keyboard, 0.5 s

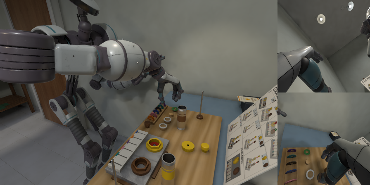R 139 376 750, 1 100 3, 93 -2 36, 52, tips 21 22 153, 34 94 155, 9 94 155. L 144 296 1070, 87 2 -49, 3 100 8, 119, tips 21 14 152, 30 -130 154, 6 -130 154. Base. Camera 543, -2 40 92, 100 5 0

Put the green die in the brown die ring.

R> d46 f26 w98
